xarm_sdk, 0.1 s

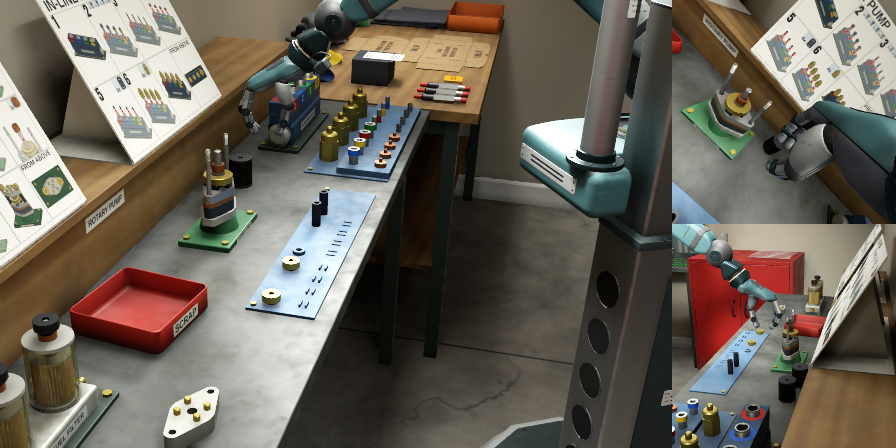R 322 617 972, 2 2 -100, 40 92 3, 28, tips 15 25 124, 21 68 125, 4 68 125. Base. Camera -1128 938 1472, 86 -28 -42, -29 -96 3
arm.set_servo_cartesian([322.4, 616.8, 971.9, 178.2, 0.7, 156.5])
arm.set_gripper_position(249)
arm.move_thumb(15.2, 25.1, 124.0)
arm.move_index(21.1, 68.3, 125.1)
arm.move_middle(4.1, 68.1, 125.2)
base.move(0.0, 0.0, 0.0)

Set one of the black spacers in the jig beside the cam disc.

arm.set_servo_cartesian([320.3, 610.1, 965.7, 178.2, 0.6, 156.6])
arm.set_gripper_position(248)
arm.move_thumb(15.3, 25.0, 124.0)
arm.move_index(21.1, 67.8, 125.1)
arm.move_middle(4.0, 68.4, 125.2)
